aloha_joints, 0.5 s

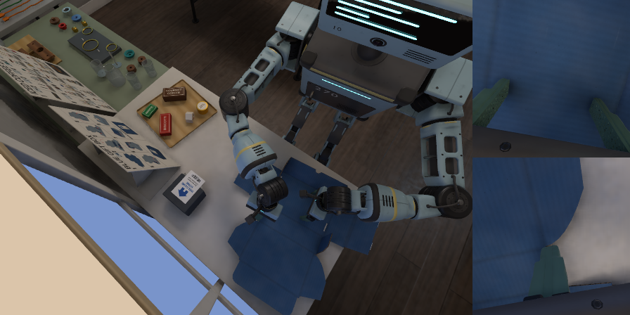R joints 112 13 -89 70 71 -79 58, 643 -61 62, 26 -1 -97, 0 -100 1, 0. L joints 101 32 -84 100 78 -80 -24, 498 94 16, 0 -18 -98, -100 1 0, 100. Torso joints 374. Base. Camera 789 -59 915, -34 -21 -92, -50 87 -1
[1.761, 0.561, -1.459, 1.747, 1.364, -1.389, -0.418, 0.91, 1.956, 0.234, -1.555, 1.227, 1.234, -1.384, 1.019, 0.00, 0.374, 0.000, 0.000, 0.000]

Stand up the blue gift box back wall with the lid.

[1.748, 0.563, -1.467, 1.745, 1.344, -1.371, -0.416, 0.91, 1.983, 0.283, -1.534, 1.386, 1.245, -1.455, 1.111, 0.00, 0.374, 0.000, 0.000, 0.000]
